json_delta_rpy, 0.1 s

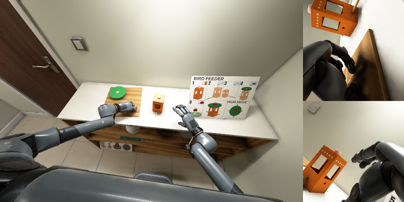R 494 -114 99, 66 44 -61, 50 35 79, 95, tips 17 -9 123, 29 102 125, 6 103 124, -18 103 121. L 572 225 12, 58 3 -82, -33 92 -19, 8, tips 17 -29 106, 25 -64 109, 6 -44 75, -13 -41 66. Head 7 52. Camera 125 8 692, 62 8 -78, 12 -99 0

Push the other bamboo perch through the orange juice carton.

{"right": {"position": {"x": 0.0, "y": -0.1, "z": 0.0}, "grip": 1.00}, "left": {"position": {"x": 0.5, "y": 0.2, "z": 0.6}, "grip": 0.12, "thumb": {"thumb_x": -0.8, "thumb_y": -1.8, "thumb_z": -0.7}, "index": {"index_x": 0.0, "index_y": 1.5, "index_z": -1.0}}}
